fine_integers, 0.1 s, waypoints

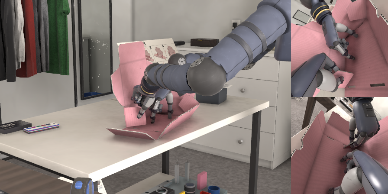R 525 14 16, 1 -1 -100, 34 94 -1, 52, tips 16 3 124, 15 96 124, 6 43 75, -10 40 66, -21 39 59. L 564 123 49, 41 -2 -91, -35 92 -17, 0, tips 14 -42 122, 17 -53 124, 6 -45 63, -10 -43 56, -22 -41 51. Base. Camera -44 1423 413, 40 -89 -21, -91 -41 0
52507,1418,1591,5393,30873,-186,5201,1589,279,12432,1493,9624,12429,632,4336,7450,-970,3994,6627,-2118,3934,5931,56363,12290,4861,-5313,26716,-1387,0,1394,-4180,12209,1665,-5295,12411,649,-4497,6314,-984,-4280,5627,-2185,-4130,5134,0,0,0

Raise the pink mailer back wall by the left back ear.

52206,618,-424,5307,31000,-318,4934,1688,18,12430,1492,8460,12578,634,4338,7461,-958,4111,6521,-2093,3938,5940,57082,11143,4258,-8206,26325,-958,0,2121,-6869,10812,2276,-2429,10745,642,-4444,6324,-1003,-4194,5726,-2154,-4130,5132,3,0,4
